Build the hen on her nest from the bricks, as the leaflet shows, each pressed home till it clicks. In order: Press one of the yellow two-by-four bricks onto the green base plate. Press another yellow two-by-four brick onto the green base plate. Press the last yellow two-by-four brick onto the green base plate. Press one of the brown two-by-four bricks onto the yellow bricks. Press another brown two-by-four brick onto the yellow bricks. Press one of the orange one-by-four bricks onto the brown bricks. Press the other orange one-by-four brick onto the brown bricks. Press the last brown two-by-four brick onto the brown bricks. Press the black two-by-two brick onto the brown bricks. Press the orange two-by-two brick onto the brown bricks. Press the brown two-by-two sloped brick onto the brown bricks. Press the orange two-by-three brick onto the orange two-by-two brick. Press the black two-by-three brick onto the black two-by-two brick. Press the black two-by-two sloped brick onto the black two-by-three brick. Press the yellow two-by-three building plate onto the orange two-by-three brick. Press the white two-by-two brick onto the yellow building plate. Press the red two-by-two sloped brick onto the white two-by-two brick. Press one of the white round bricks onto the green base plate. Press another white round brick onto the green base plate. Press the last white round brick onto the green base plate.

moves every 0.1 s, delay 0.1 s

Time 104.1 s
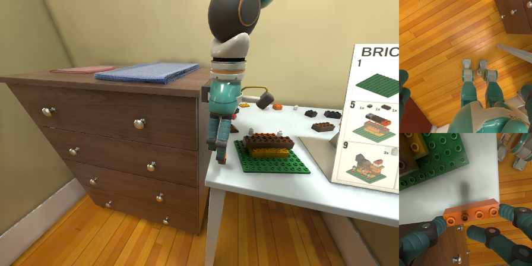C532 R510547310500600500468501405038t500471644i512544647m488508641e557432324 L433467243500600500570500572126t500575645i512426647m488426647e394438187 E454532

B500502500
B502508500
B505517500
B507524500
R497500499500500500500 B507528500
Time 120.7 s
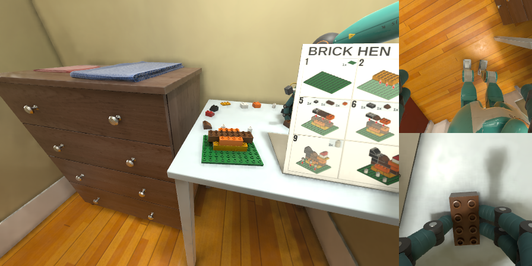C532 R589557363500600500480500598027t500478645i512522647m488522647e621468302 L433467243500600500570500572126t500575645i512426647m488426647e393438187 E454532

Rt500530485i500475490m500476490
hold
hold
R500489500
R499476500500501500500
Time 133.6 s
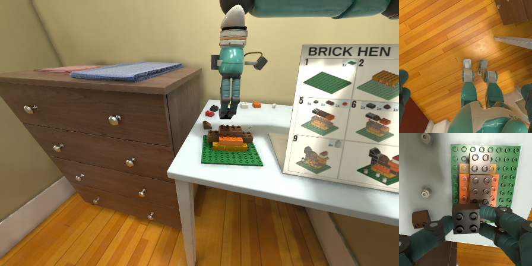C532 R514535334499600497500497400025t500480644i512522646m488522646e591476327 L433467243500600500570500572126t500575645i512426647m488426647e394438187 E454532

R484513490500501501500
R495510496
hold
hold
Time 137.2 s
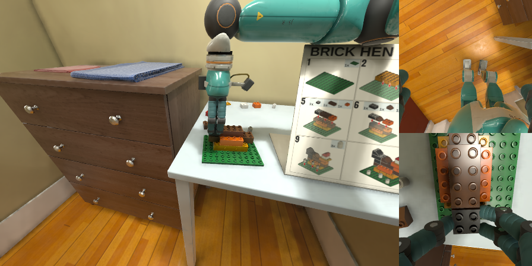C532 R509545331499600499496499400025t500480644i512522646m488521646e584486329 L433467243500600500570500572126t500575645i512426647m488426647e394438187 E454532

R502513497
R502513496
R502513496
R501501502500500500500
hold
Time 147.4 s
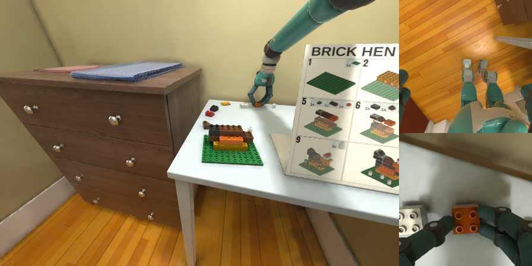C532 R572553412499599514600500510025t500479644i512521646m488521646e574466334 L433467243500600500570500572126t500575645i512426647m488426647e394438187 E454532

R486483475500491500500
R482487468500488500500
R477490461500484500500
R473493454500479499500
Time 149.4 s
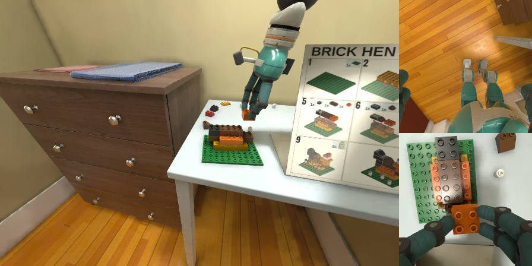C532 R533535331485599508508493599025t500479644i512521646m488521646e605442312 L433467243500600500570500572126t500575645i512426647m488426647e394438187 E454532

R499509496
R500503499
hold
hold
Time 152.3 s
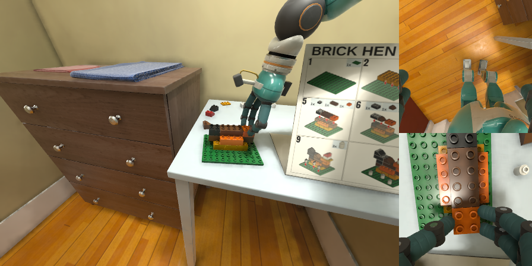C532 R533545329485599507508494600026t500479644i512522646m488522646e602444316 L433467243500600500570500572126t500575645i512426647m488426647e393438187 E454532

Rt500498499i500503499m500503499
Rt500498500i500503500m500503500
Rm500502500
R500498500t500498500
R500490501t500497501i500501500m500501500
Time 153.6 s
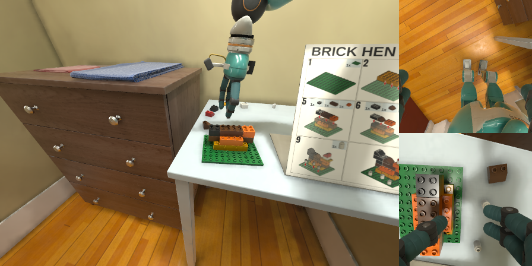C532 R517538346493600502496498600042t500470646i512529646m488529646e586447328 L433467243500600500570500572126t500575645i512426647m488426647e394438187 E454532

R471523530499494495500
R482522519
R492518509
R498510503501500500500
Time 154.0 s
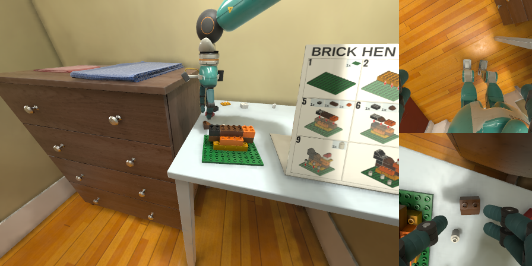C532 R505546358500600499487501599042t500470646i512529646m488529646e567454335 L433467243500600500570500572126t500575645i512426647m488426647e394438187 E454532

R500503501
hold
R501501500
hold
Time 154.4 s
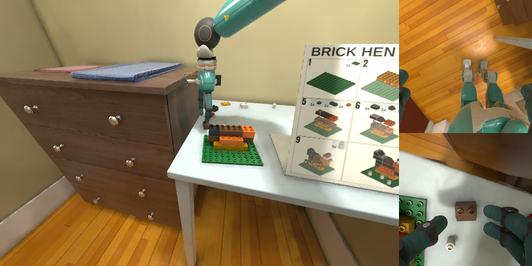C532 R504549359500600500487500599042t500470646i512529646m488529646e565456336 L433467243500600500570500572126t500575645i512426647m488426647e394438187 E454532

hold
R502509500
R503519501500501500500
R502523501
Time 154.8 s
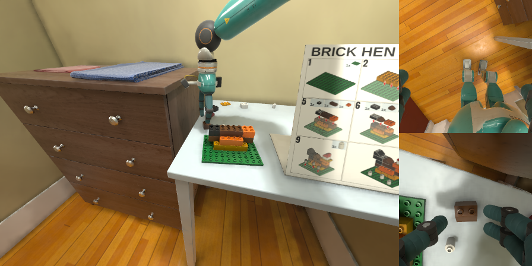C532 R505552359500600500487500599042t500470646i512529646m488529646e565456336 L433467243500600500570500572126t500575645i512426647m488426647e394438187 E454532

R501519501
R501511500
R500504500
hold
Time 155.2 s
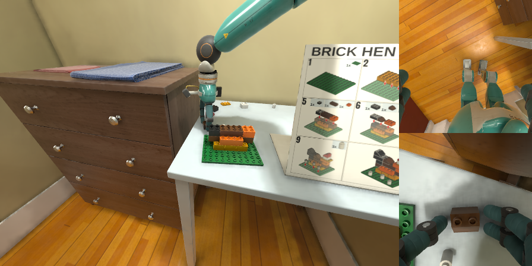C532 R505558360500600500488500599042t500470646i512529646m488529646e563460337 L433467243500600500570500572126t500575645i512426647m488426647e394438187 E454532

Rt500504500i500496500m500496500
Rt500512500i500489500m500488500
Ri500489500
Rt500505499i500497500m500497500
Rt500509496i500494498m500494498
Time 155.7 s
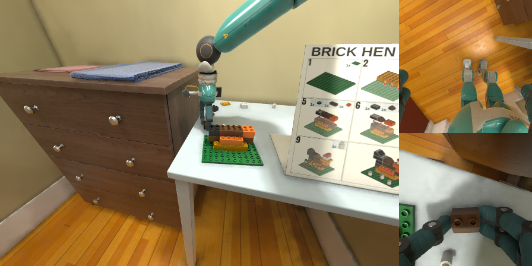C532 R505558360500600500488500599028t500477646i512522647m488522647e563460337 L433467243500600500570500572126t500575645i512426647m488426647e394438187 E454532

Rt500516493i500489495m500489495
Ri500487495m500487495
Rt500517494i500486496m500486496
hold
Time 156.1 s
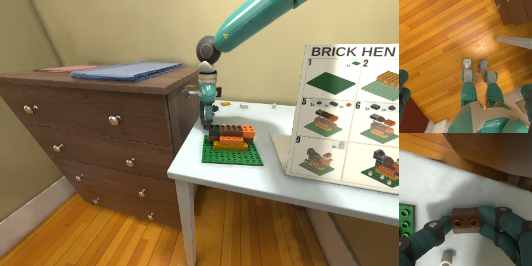C532 R505558360500600500488500599026t500478645i512522646m488522646e563460337 L433467243500600500570500572126t500575645i512426647m488426647e394438187 E454532

hold
R501490498t500516494
R502478494500501500500
R507468483500503500500
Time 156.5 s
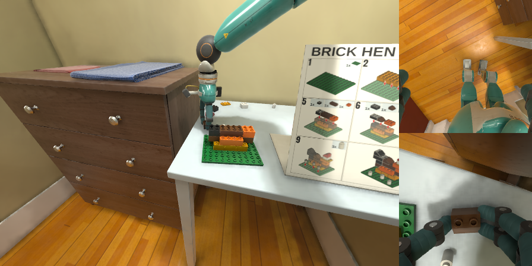C532 R505557359500600500488500599026t500479645i512522646m488522647e564459336 L433467243500600500570500572126t500575645i512426647m488426647e394438187 E454532

R512464470500506500500
R516465460501509501500
R518469454501511501500
R517477455500509500500
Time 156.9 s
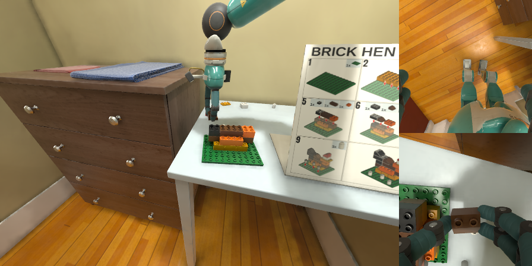C532 R510543348499600501496499600026t500478645i512522646m488522647e575451333 L433467243500600500570500572126t500575645i512426647m488426647e394438187 E454532

R515486462499507500500
R510499475499504500500e508494496
R505508487
R501508495
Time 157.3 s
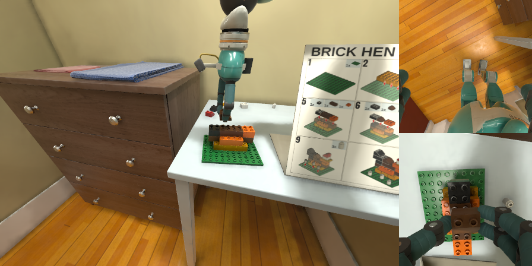C532 R516537331499600502507498600026t500478645i512522646m488522647e583446329 L433467243500600500570500572126t500575645i512426647m488426647e393438187 E454532

hold
hold
hold
R500503500500501500500
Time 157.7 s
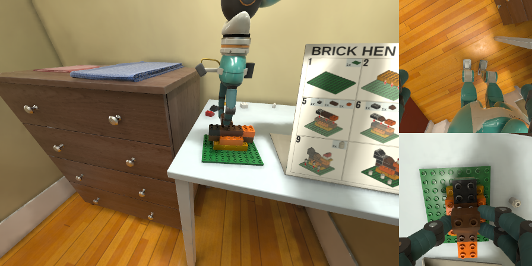C532 R516538330499600501507499600026t500478645i512522646m488522647e583446329 L433467243500600500570500572126t500575645i512426647m488426647e393438187 E454532

R500506500
R500507500
R500506501
R500506500
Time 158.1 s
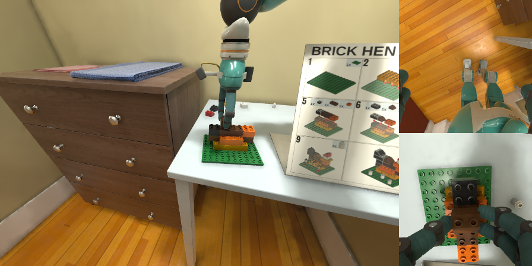C532 R516541330499600501508499600026t500478645i512522646m488522647e583447329 L433467243500600500570500572126t500575645i512426647m488426647e393438187 E454532

R500505500
R500503500
hold
hold
R500506499501500500500t500524490i500480493m500480493
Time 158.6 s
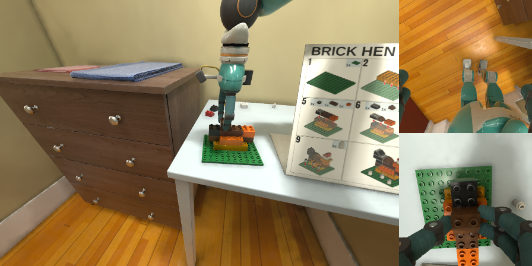C532 R516542331499600502508499600026t500479645i512522646m488522646e582448330 L433467243500600500570500572126t500575645i512426647m488426647e393438187 E454532

R500509499501500501500t500527488i500477491m500477491
R501511498t500527487
R501511498m500477491
R501512498t500528487m500478492
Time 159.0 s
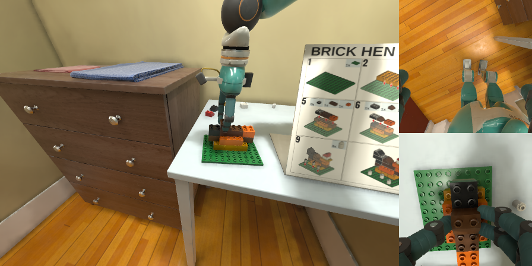C532 R516543331498600503508497600025t500479644i512521646m488521646e582448330 L433467243500600500570500572126t500575645i512426647m488426647e393438187 E454532

R501512498
hold
hold
R501512499
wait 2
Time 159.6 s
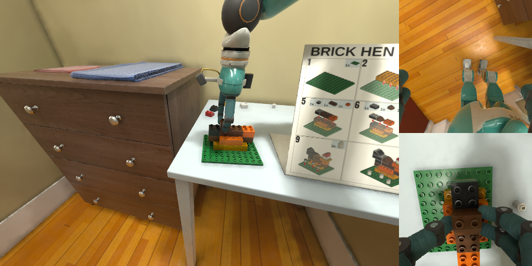C532 R516543331497600504508497600025t500480644i512522646m488522646e582448330 L433467243500600500570500572126t500575645i512426647m488426647e393438188 E454532

R501505500
R500499501t500520492i500482495m500482495
R500499501t500507498i500494499m500494499
R500499500t500500499i500501500m500501500
Rt500499500i500502500m500502500
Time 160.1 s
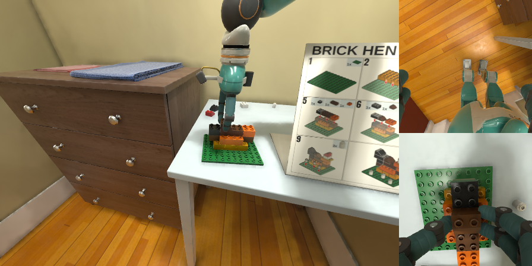C532 R516542330498600503508498600026t500479645i512522646m488522646e582448329 L433466243500600500570500572126t500575645i512426647m488426647e393438187 E454532

Rt500498499i500503499m500503499
Rt500497500i500503500m500503500
hold
R500498500t500498500
R503491503t500497500i500502500m500502500
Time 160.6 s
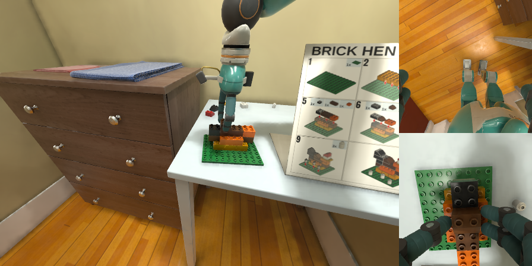C532 R516542330498600503508498600034t500475644i512526646m488526646e583448329 L433466243500600500570500572126t500575645i512426647m488426647e393438187 E454532

R508484508t500497501
R520485520500503499500t500497501
R531491532500506499500t500497501i500502500m500502500
R538499540500509500500
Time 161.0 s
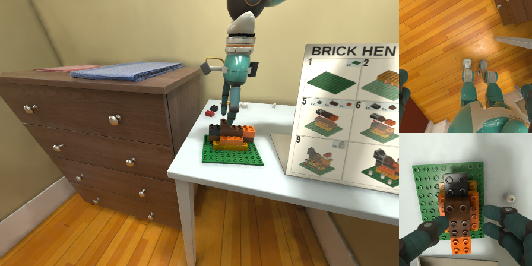C532 R520537335498600503510498600039t500472645i512528646m488528646e588446326 L433466243500600500570500572126t500575645i512426647m488426647e394438187 E454532

R541503543499511500500
R543505542499512499500
R546506539500514499500
R550505533500515500500
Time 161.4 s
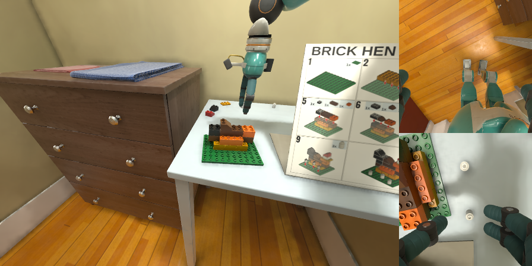C532 R538537352499600502525499597042t500470645i512529646m488529646e596444321 L433467243500600500570500572126t500575645i512426647m488426647e393438187 E454532

R553504526500515500500
R556504517500516499500
R557504510500516499500
R559504506500516499500
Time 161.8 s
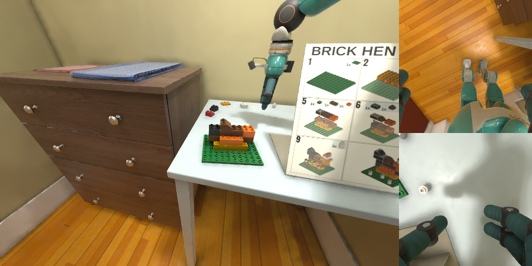C532 R560539364499600501546499589042t500470645i512529646m488529646e602443315 L433467243500600500570500572126t500575645i512426647m488426647e393438187 E454532

R559503505500515500500e515497484
R560503504500515500500e513499486
R559503505500515500500e509499490
R561505504499514499500e505500494
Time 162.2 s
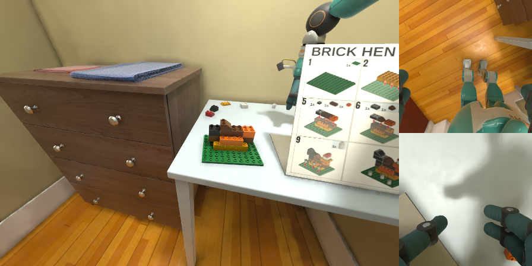C532 R585541366499600501565500576042t500470645i512529646m488529646e609441308 L433467243500600500570500572126t500575645i512426647m488426647e394438187 E454532

R559504505500512499500
R554508505500510500500
R547511504500507500500
R531515503500504499500
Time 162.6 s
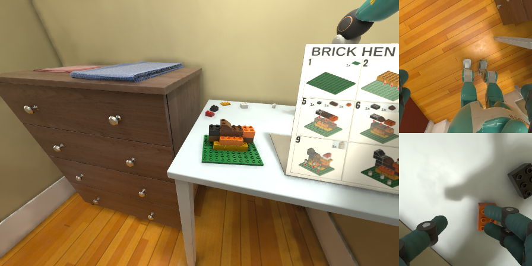C532 R611543368499600500578500562042t500470645i512529646m488529646e610442308 L433467243500600500570500572126t500575645i512426647m488426647e393438187 E454532

R515516501500502499500
R505511501
hold
hold
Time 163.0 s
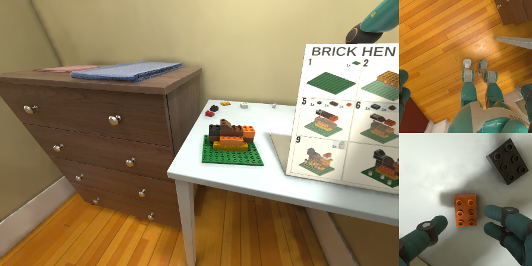C532 R620549369500600500581500559042t500470645i512529646m488529646e607445312 L433467243500600500570500572126t500575645i512426647m488426647e394438187 E454532

hold
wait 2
R499500500
hold
R499500500
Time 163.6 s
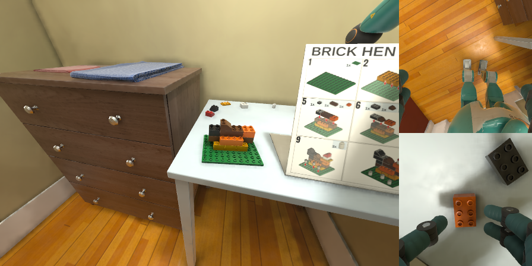C532 R619549369500600500581500559042t500470645i512529646m488529646e607444312 L433467243500600500570500572126t500575645i512426647m488426647e394438187 E454532

hold
hold
R501509499
R502518497500501500500
R501521498
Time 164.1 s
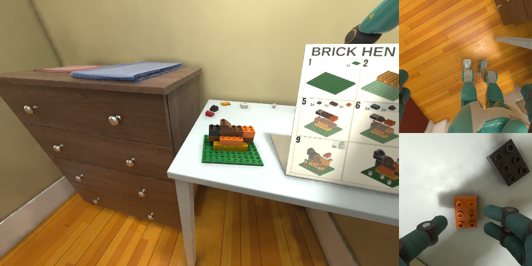C532 R619552369500600500581500559042t500470645i512529646m488529646e605446314 L433467243500600500570500572126t500575645i512426647m488426647e393438187 E454532

R500518499
R500511500
R501503500500500500500
hold
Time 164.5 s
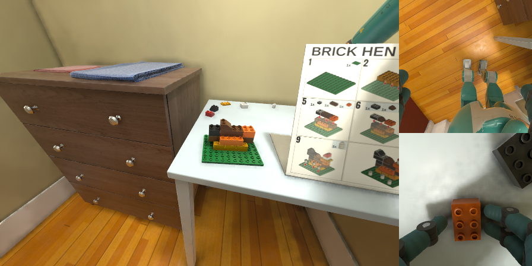C532 R619558368500600500581500558042t500470645i512529646m488529646e602448317 L433467243500600500570500572126t500575645i512426647m488426647e394438187 E454532

Rt500504500i500496500m500496500
Rt500512500i500489500m500489500
Ri500489500m500489500
Rt500504499i500497500m500497500
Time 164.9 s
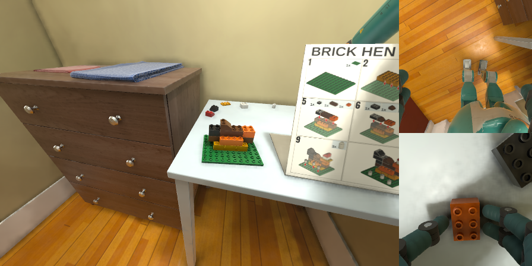C532 R620558368500600500581500558034t500474646i512526646m488526646e602448317 L433467243500600500570500572126t500575645i512426647m488426647e394438187 E454532

Rt500512495i500491497m500491497
Rt500524489i500482493m500482493
Rt500530485i500477491m500477491
Rt500528486
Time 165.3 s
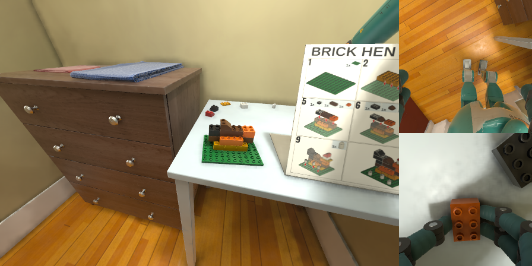C532 R620558368500600500581500558026t500479645i512522646m488522646e602448317 L433467243500600500570500572126t500575645i512426647m488426647e393438187 E454532

Rt500529486i500476491m500476491
Ri500476490
Rm500476490
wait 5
R497489500
